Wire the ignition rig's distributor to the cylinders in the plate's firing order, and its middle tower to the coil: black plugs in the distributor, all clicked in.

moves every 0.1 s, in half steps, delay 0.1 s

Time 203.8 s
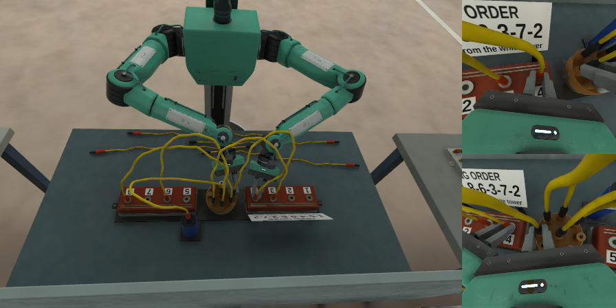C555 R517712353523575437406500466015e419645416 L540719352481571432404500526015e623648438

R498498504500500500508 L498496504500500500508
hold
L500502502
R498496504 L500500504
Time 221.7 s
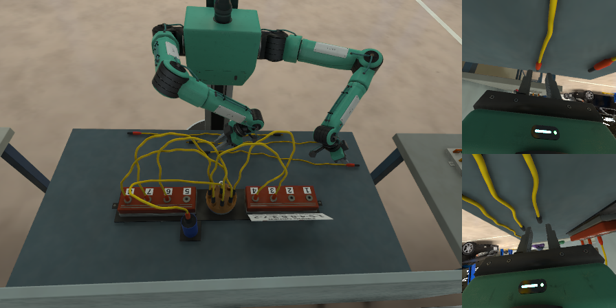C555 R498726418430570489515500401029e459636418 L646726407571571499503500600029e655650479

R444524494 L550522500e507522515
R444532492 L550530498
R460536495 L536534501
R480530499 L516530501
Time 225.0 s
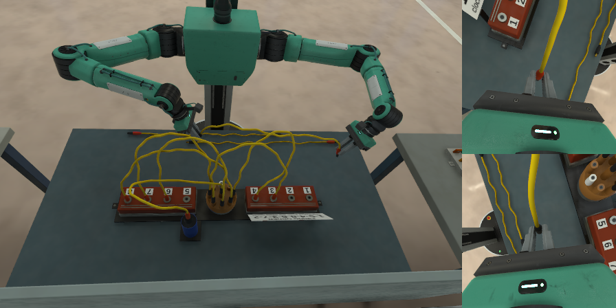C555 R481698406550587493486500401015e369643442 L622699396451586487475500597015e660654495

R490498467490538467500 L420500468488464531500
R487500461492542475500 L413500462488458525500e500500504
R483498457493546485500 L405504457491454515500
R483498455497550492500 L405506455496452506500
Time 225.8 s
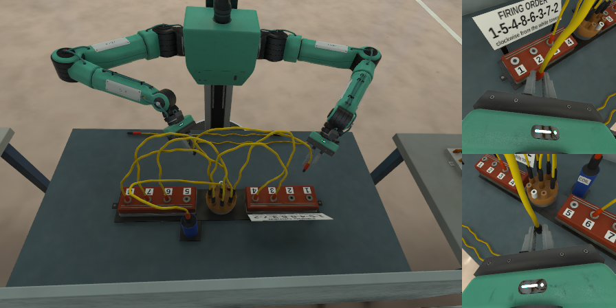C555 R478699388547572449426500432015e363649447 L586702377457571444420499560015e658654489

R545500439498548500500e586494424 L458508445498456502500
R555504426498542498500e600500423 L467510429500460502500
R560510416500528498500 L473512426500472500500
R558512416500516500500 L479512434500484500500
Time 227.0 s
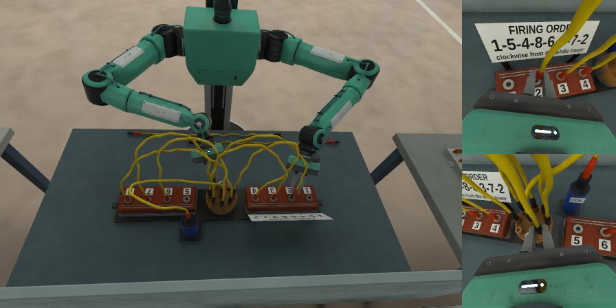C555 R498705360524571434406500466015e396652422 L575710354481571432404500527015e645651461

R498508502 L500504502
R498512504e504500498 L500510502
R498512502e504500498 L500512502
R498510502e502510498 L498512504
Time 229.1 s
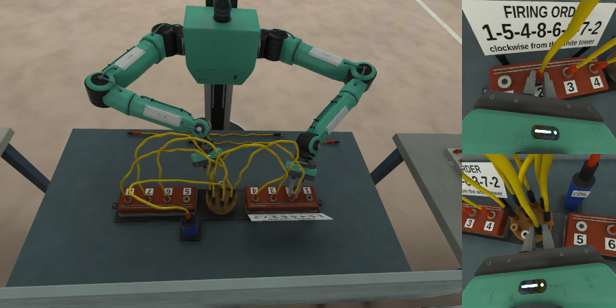C555 R497711360524571434406500466015e397656422 L575719354482571432404500526015e643655458

hold
R498536504 L500532504
R498524502508500503500 L498522504506500500500
R498510502504500500500 L498510504502500500500
R498502502502500500500e502490500 L498500504502500500500
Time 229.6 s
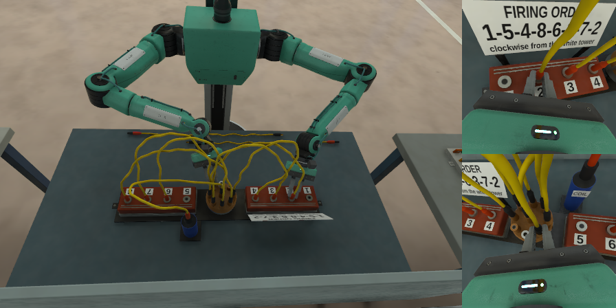C555 R497711360524571434406500466015e396656422 L575719354482571432404501526015e644655459

R498494502e502486500 L498494502500500500500e500490500
Re504494498 L498492502e498490498
hold
L498492502500500502500
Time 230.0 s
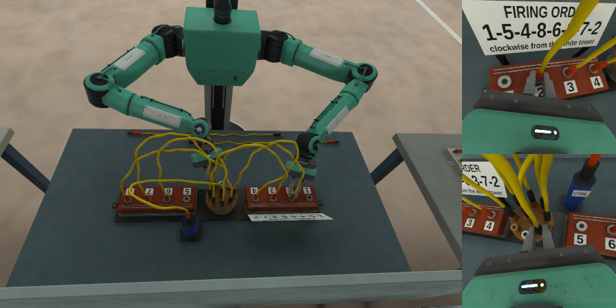C555 R497711360524572435406500466015e396654422 L575719354482571432404501526015e644654459

hold
hold
R498496504 L498496504500500500500
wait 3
R498498504500500500510 L498496504498500500510
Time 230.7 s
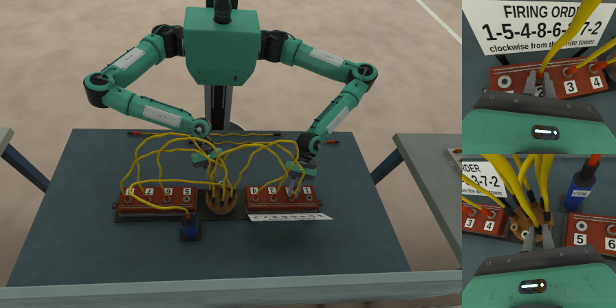C555 R497711360524572435406500466015e396654422 L575719354481571432404500526015e644654459

R498498504500500500508 L498496504498500500508
hold
R498500502
R498500502 L500500502
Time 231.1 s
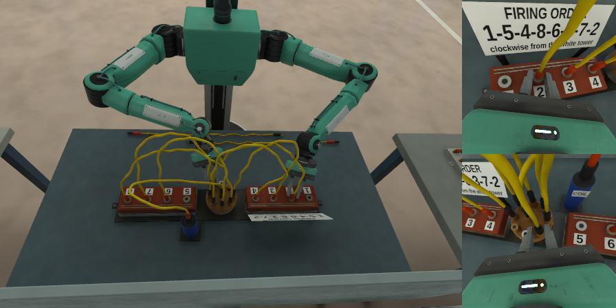C555 R497711361524572435406500466023e396654422 L575719354481571432404500526025e644654459

R493488520 L505488520502500500500
R483472545502498500500 L511472549504502500505
R475462562512488505500 L514462579512510495500
R475462568525476512506 L517462597523520490500
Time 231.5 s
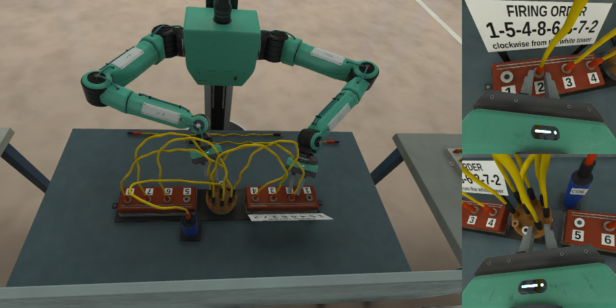C555 R495707367524574437407500464023e391651425 L577716361481573434404500528029e649652467

R479474567533470516500e483454517 L525470600531528486500
R484488561535468519500 L533480593535532484500e519474545
R488498559535468521500 L542488583537532483500
R487504563534468525500 L547492578536532479500
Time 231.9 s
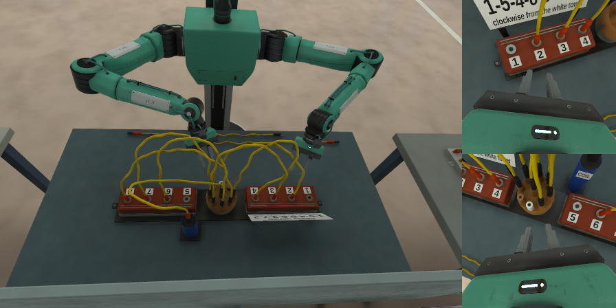C555 R491702379526587458415500447029e388644428 L582710380477585453411501545029e653648476

R487508563530468526500 L551494576534532476500
R487510563528468526500 L555496574534532474500
R485510563528470528500e531486486 L557498570532532472500
R485510563526470530500e541486483 L557498568530530470500
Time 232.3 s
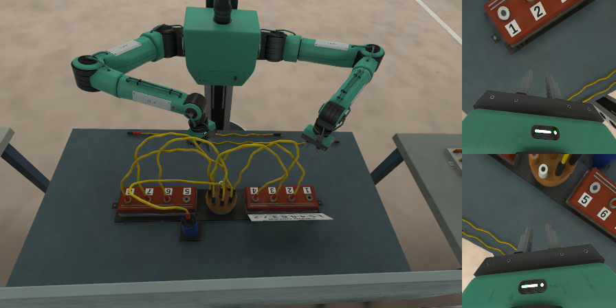C555 R489704393515598485431500428029e391641427 L594709397485597482424500565029e655646482

R487510563524470532500e545488481 L557496568528530470500
R488510561522470534500e547488481 L557496568526532468500
R488510561520468534500e553488482 L557498568525532466500
R488512561517468535500 L555500568521530463500
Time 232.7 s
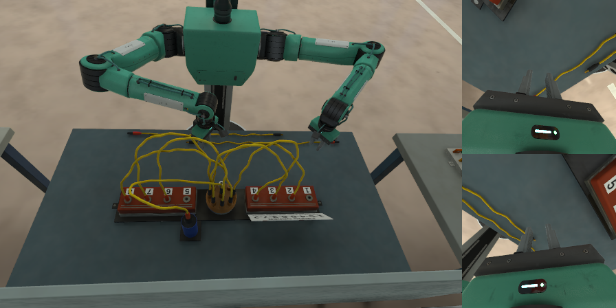C555 R486706406492600504450500413029e400637423 L606708411505600504442500581029e656645485

R488516559513470537500 L555504566519532461500
R488522557511470537500 L554508564519532461500e507500517
R490528553509470537500 L550520560515530461500e507504517
R490536551509468539500e587494484 L548530558513530461500
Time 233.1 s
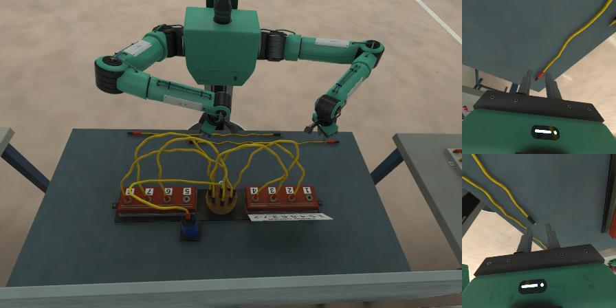C555 R484710419463593510473500404029e414636419 L619710425534593513463500593029e658646490

R493546546507470537500e601488489 L542544551511530461500
R493554538503472536500e603500491 L535556543509530463500
R494550528500476528500e589510494 L524552532504524470500
R495542520501482520500e576500501 L515544521502518478500e501524492
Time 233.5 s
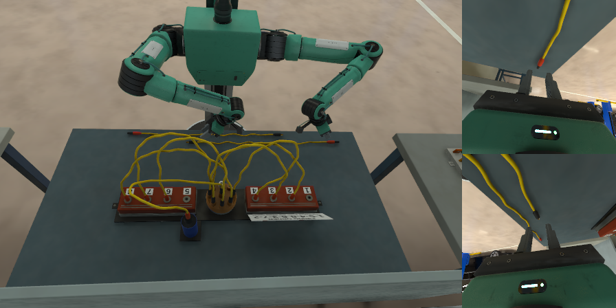C555 R482720429437577503496500400029e435635416 L628719436562578509486500599029e659650493

R495524512499490512500e550494504 L505524512501510486500e500522494
Re520498501 L501508508e498510496
L498498502
hold
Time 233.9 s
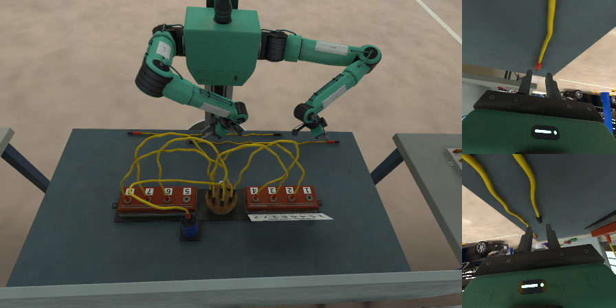C555 R482726432429570496505500400029e446634417 L631726439571571504495500600029e659653492

R498500502
R484504501 L514504503
R464512499 L534512502e510522533
R448522498500498500500 L548520503e511528543
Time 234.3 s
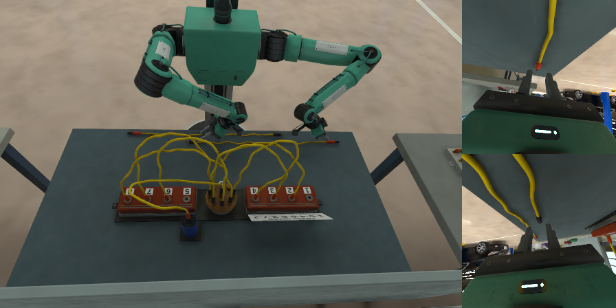C555 R480727431429571496505500400029e444634417 L632726439571571504494500600029e659654493

R442530498500496500500 L554530504500502500500e509524541
R456534499 L538532503e506514525
R478532500 L516530503e500508502
R492524499 L504522502
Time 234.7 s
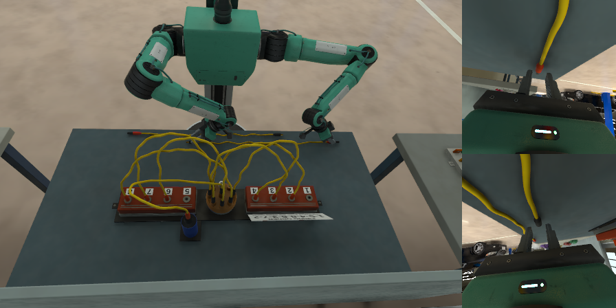C555 R470733431429571495507500400029e437637416 L642733440570571504495500600029e661659502

R498514500 L500512500
R500504502 L498504502
hold
hold
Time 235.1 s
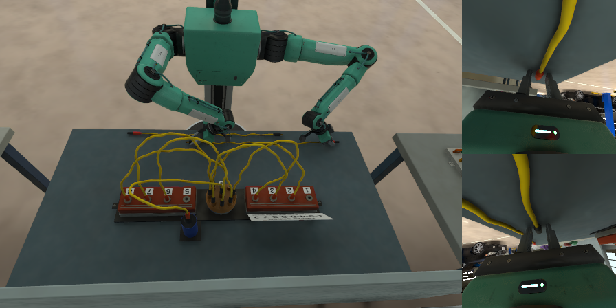C555 R469737430429570495507500400028e437639415 L643736440571571503495500600029e661659501

R500500502500500500472 L498500502500500500471
hold
hold
R498500500500500498500
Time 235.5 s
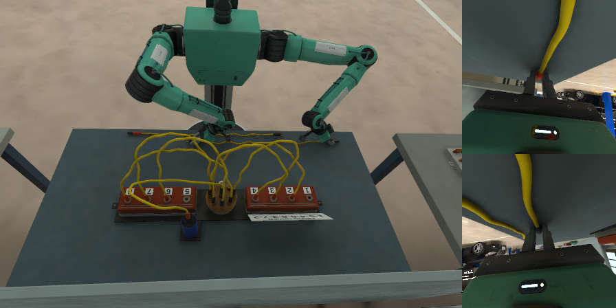C555 R469737431429570495507500400015e438640415 L643736440571571504495499600015e661660501

hold
hold
R500472500500500496500 L498474500498500504500
R500442500501500490500 L496444500497500510500
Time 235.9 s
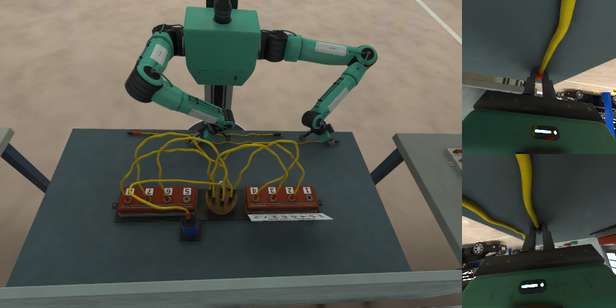C555 R469737431430571495507500400015e437640415 L643736440571571504495499600015e661659500

R500414504502500478500e438432522 L494414504499500520500
R502402506502500468500 L494402504498500532500
R502410506501500458500 L490412501497500542500
R502428504503500454500 L486430499499500546500
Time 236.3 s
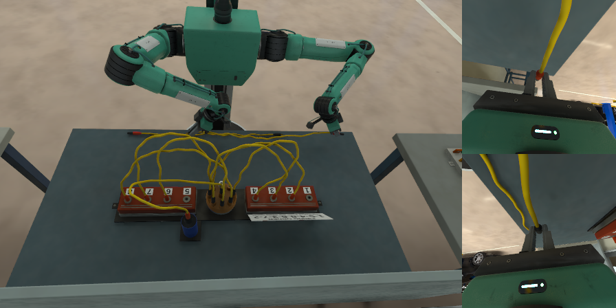C555 R470718431445583496507500400015e424626420 L642718440555584502495500600015e662660513

R504442502503500452500 L480442495499500548500
R506454502504500450500 L475452490499498548500
R508458501504502448500 L469460484496498550500
R508464499504506450500e398526549 L465464479496496550500
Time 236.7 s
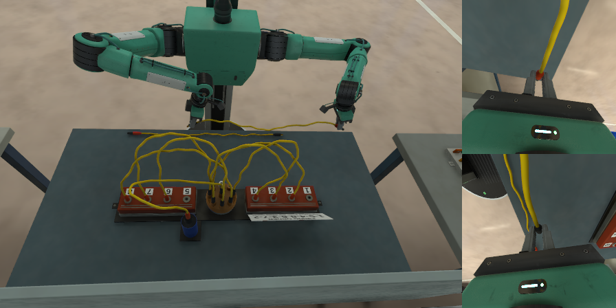C555 R472704431484599499506500400015e391624432 L636706437516599501495500600015e662662522

R509472493502508450500e404532551 L462470473496492550500
R511478489501510452500 L458478467495488548500
R513482483499516452500 L457484459495484548500
R516488477497520454500 L457488455493482546500
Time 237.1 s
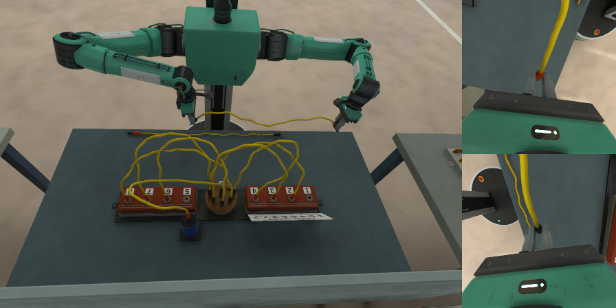C555 R474700429517599500499500400015e376630440 L629701431483599498487500599015e662662521

R516492473495522456500 L457492453491478543500
R518496469495524456500 L457494451489476543500
R519498465493526457500e464538531 L456496449487474539500
R519500461491530461500 L454498443485470537500
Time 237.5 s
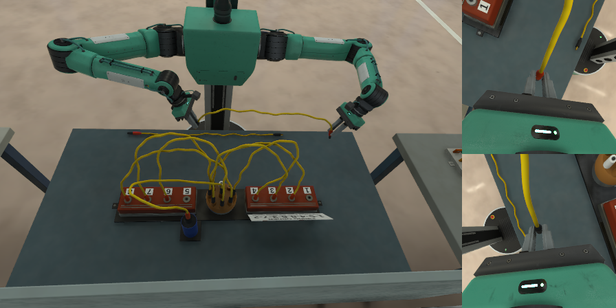C555 R478698422548587491481500402015e363641449 L620700419453587486471500596015e663661518

R517500455488536467500 L453500434486466533500
R516500447488540473500 L451502424486462527500
R514498441491544481500 L450504416489456515500
R513498435495548490500 L450506410493452508500
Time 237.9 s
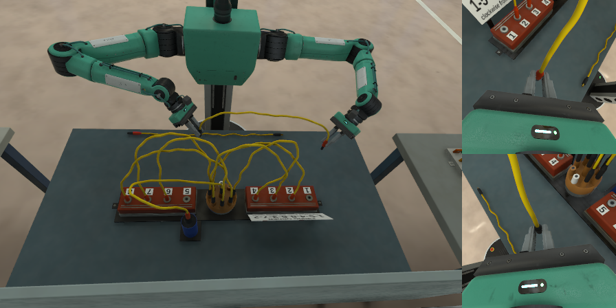C555 R482699411560573469454500411015e359647452 L610700404442573463446499584015e663659515

R513498431496550496500 L454506410496452504500e493474433
R517496431498550498500 L460508413498452502500e489464427
R523496427500552500500e573496433 L466506413498450500500
R530498422500552500500e581496430 L470506416498452498500
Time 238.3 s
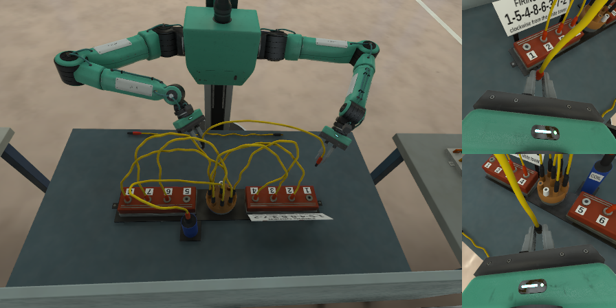C555 R486699395546571447425500434015e368649442 L601702383458571443419499559015e661654502

R544502415498546500500e598500427 L470510414500458500500
R554508414498538500500e599502433 L472512416500464500500
R558510412500526500500 L473512424498474498500
R556510418500514500500 L477512434498486498500
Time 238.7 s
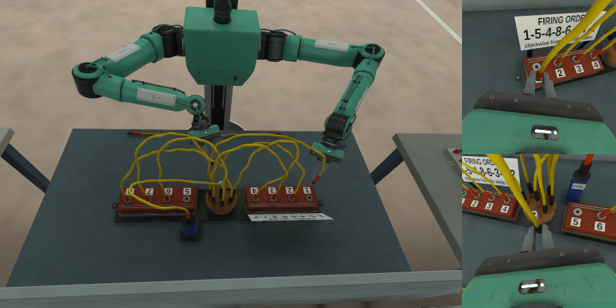C555 R497700376527571435408500461015e388648427 L596705364477571434405499532015e655646482

R540518441500506500500 L483518457498492500500
R525524466500504500500 L490522477
R509516487 L495514492
L496502500500500498500
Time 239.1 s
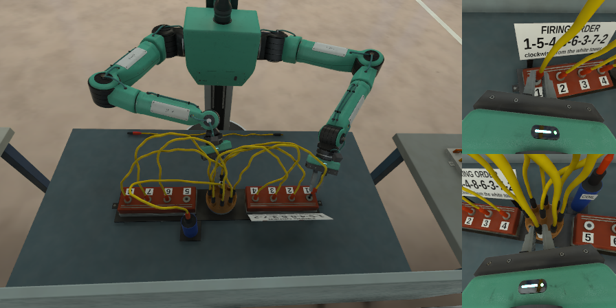C555 R505705364523572434406500466015e401652420 L593710355481571432404499526015e650646470

hold
hold
hold
R498506502 L500506502
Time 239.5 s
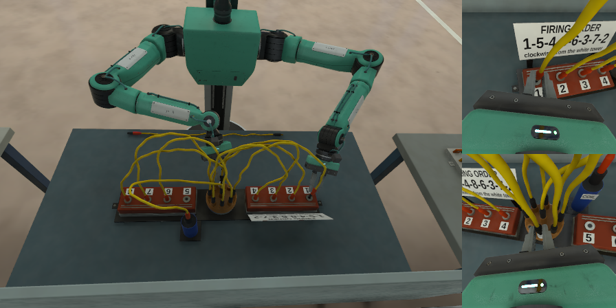C555 R505705364524571434406500466015e402652420 L593710355481571432404500526015e649646469

R498512504 L500512504
R498512504 L500512504
R498510502e504502498 L500510502
R498512502 L498512502
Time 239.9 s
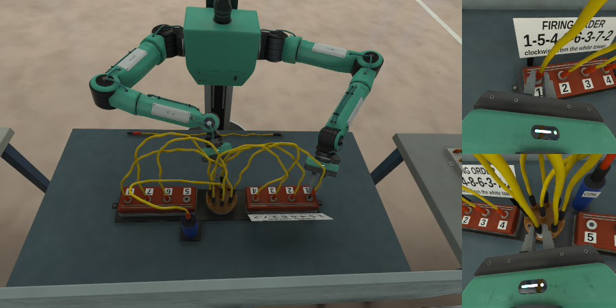C555 R505708364524571434406500466015e402654420 L593712355481571432404500526015e649647469

R498512502 L498516502
R498510502 L498512502
hold
hold
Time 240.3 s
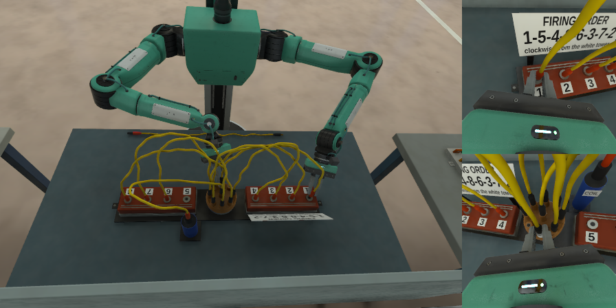C555 R505709364524571433406500466015e402654420 L593715355481570431404500526015e649648469

hold
R498514502 L498512502502500500500
R498522502504500500500 L498522502
R498526502506500502500 L500528502504500498500
R498528502 L498528502506500498500
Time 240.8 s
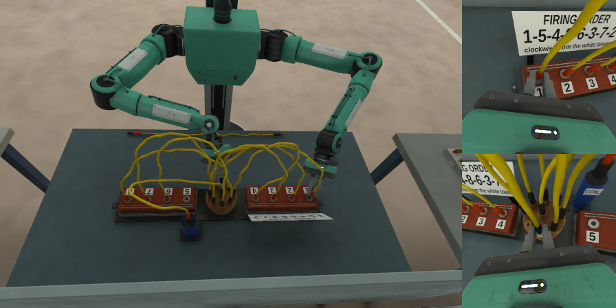C555 R505710364524571434406500466015e402655420 L593716355481570431404500526015e649649468

R498532502508500503500 L500534504508500499500
R498538502 L500540504510500499500e489498483
R498542502510500503500 L500544504
R498540502510500505500 L500542504512500497500
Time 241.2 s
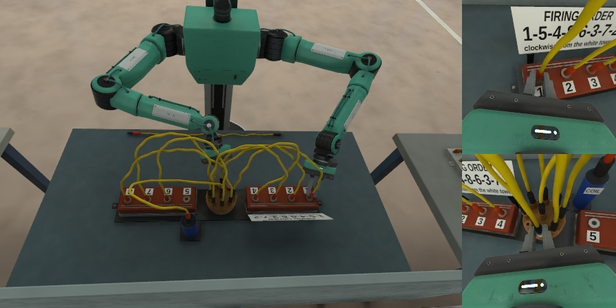C555 R505711364524571433406500466015e402656419 L593718355481571432404500526015e648649467

hold
R498538502
hold
hold
R498524502508500503500 L500522504506500500500
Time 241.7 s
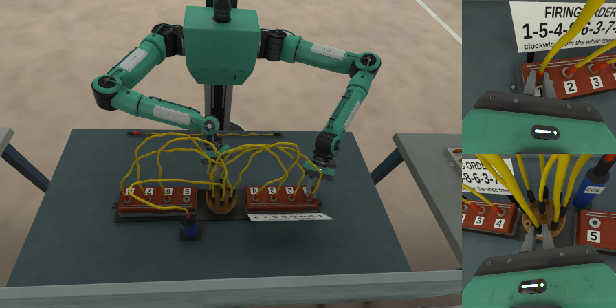C555 R505711364523571433406500466015e403657419 L593719355482571432404501526015e648649466

R498510502504500500500e500498500 L500510502502500500500
R498502502502500500500e502490500 L500500502502500500500
R498494502e500492500 L498494502500500500500
R498494502500500500500 L498492502
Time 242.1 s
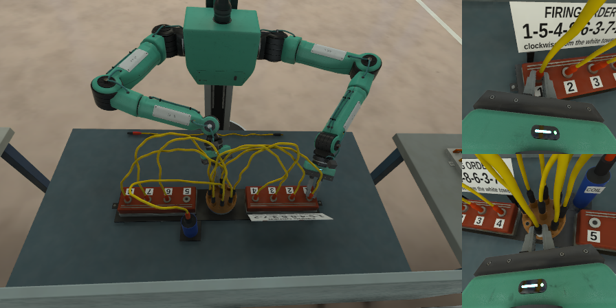C555 R505711364523571434406500466015e402655419 L593719355481571432404500527015e649649468

hold
hold
L498496504
hold
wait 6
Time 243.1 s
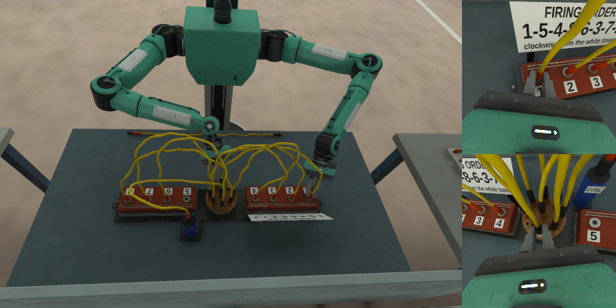C555 R505711364523572434406500466015e402655419 L593719355481571432404500527015e649648468

R498492502498500498510 L498496504500500500510
R498494502498500498508 L498496504500500500508
hold
R493494518 L503492516
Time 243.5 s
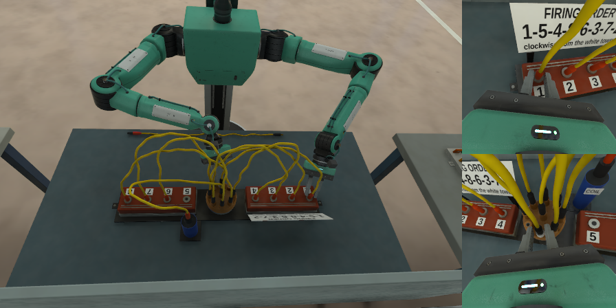C555 R505710364524571434406500466023e402655420 L593719355481571432404500527023e649648468

R485480539502498502500 L511478541502502500506
R478468559512490507500 L515464571510508497500
R471464570525478510506e460456521 L515458595521518491500
R457470569533472514500 L503466602531526488500
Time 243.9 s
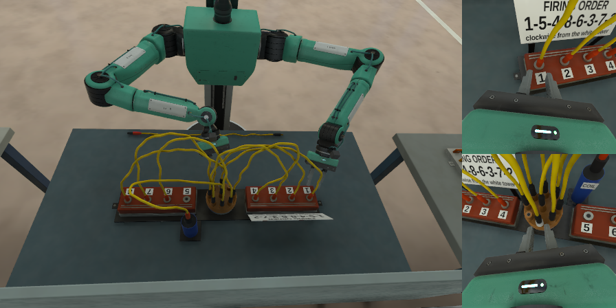C555 R502705373525576440408499461024e398652421 L596714366480575437405500531029e653647476

R441484566535468519500 L489478599535532484500
R427496567535468521500 L477486591537534481500e498478504
R417504570534468523500 L470490586536534478500e491468489
R411506572532468524500 L464494584534532476500
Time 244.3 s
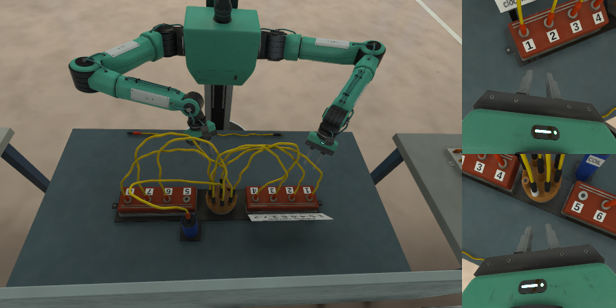C555 R486702389523593470421500438029e383643430 L593709389479592467416501555029e655642484

R407508571530468528500 L464496582534532474500
R404508573530468530500 L462496579532532474500
R403510571528468530500e468488530 L460498577530532472500
R403510571526468532500 L458498577528532470500
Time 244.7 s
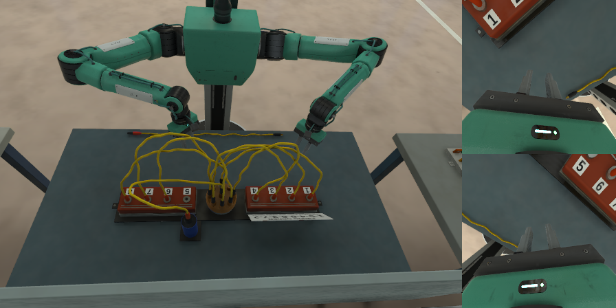C555 R465704405507600494439500421029e374641438 L585708407493600493432500574029e651636477

R403508571524470534500 L458498577526532468500e464472443
R402510573521468536500 L460498577525534466500e458478437
R405510569519468537500 L460498575521532465500e451472434
R407514567517468539500 L463504573519532465500e441466430
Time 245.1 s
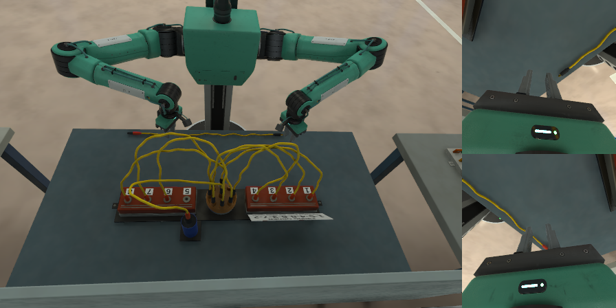C555 R447706418484598507457500410029e369640443 L577708421515598508450500587029e645632468

R411520566513470539500 L465510572517532465500e429468425
R415528564511470539500e493488512 L465518568515532463500e416472416
R420536558511468539500e502484502 L465528564513530463500e402484409
R428546551507468539500e509502489 L470542558511530465500e388504406
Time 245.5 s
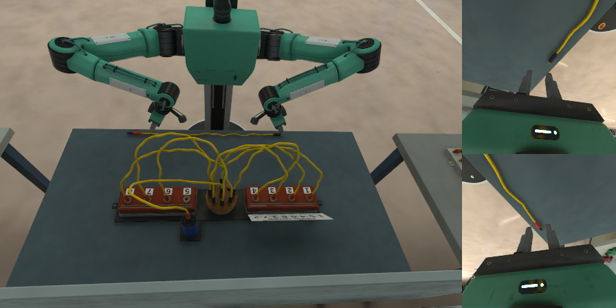C555 R428711432455589509480499402029e365639447 L570711436545589512473501596029e630625452

R437560546505470538500 L474556552509530465500e377520405
R453558537504476532500 L479556539504524470500
R468548526500482524500 L484550529502520476500
R485528515499488514500 L493532518501512486500
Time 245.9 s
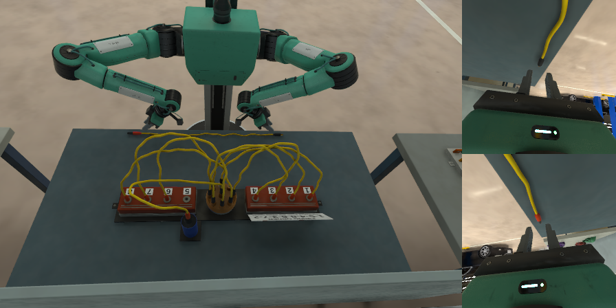C555 R415724441433574500501500400029e368643443 L564722446568573504494500600029e604628432

R495510508 L499512510
R502498504500500502500
hold
hold
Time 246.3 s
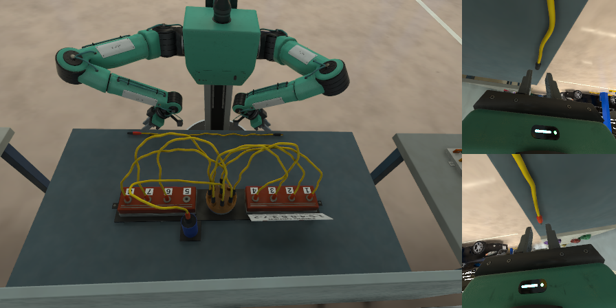C555 R414726442429571497505500400029e370645441 L564725447571570502497500600029e597632427

L500500500
hold
R502500502 L502500500
hold
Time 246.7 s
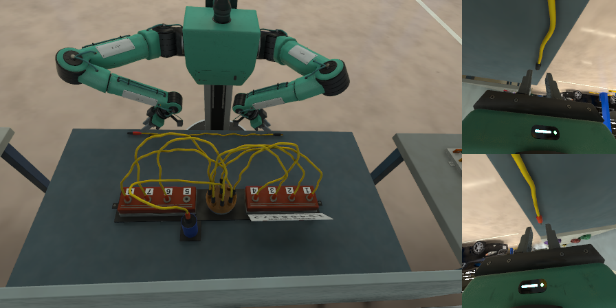C555 R414726442429571497504500400029e370645441 L564725447571571502497500600029e597632427

hold
R498500500 L504502502
R482506501 L522508502
R466512500 L540514501
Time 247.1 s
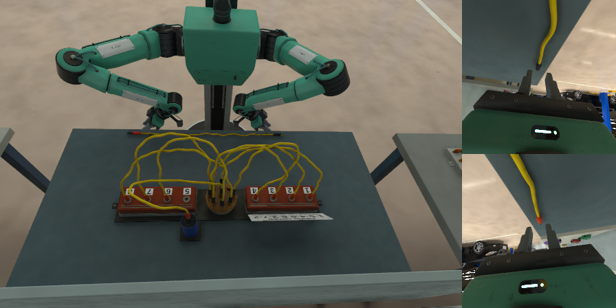C555 R413727442430571497504500400029e370645441 L565726447571571502497500600029e597632427

R454522499 L554524502
R450532496e467512536 L556532502
R466534500e483512519 L538534501
R486530501 L518532501
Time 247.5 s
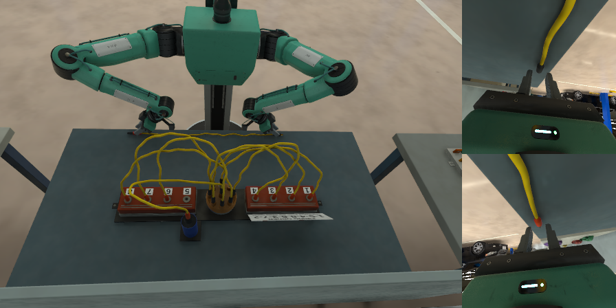C555 R403733441429571497504500400029e362647449 L576732447571571503497500600029e606635431

R496522500 L506522502
R500512500 L502510502
R502502502 L500502502
hold
